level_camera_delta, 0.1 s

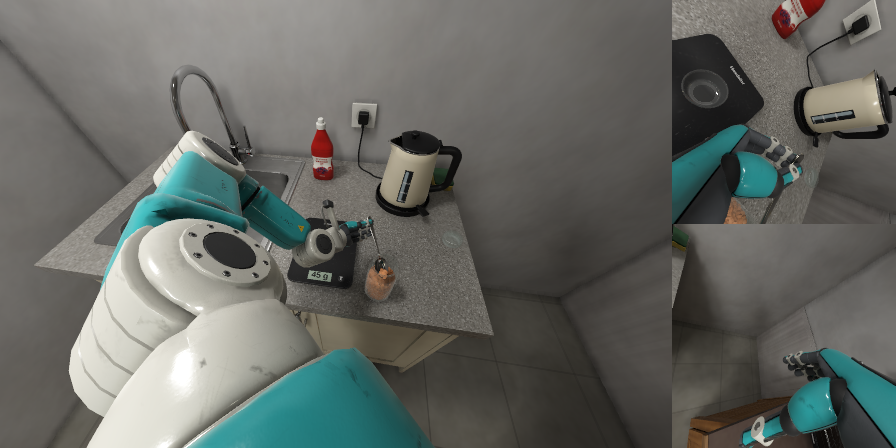R 398 125 -48, 0 100 1, 84 0 54, 63, tips 10 -8 81, 14 69 82, 3 70 83, -8 70 80, -19 69 68. L 73 382 332, 93 -4 35, 20 -77 -61, 0, tips 10 -26 81, 13 -35 83, 3 -33 83, -8 -30 80, -17 -30 72. Head 54 49. Camera 542, 0 76 65, 100 0 0

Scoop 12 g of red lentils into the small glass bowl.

R500500500 L498506510485500495500t501488495i500506498m499504498r501503500l500500500 E499500
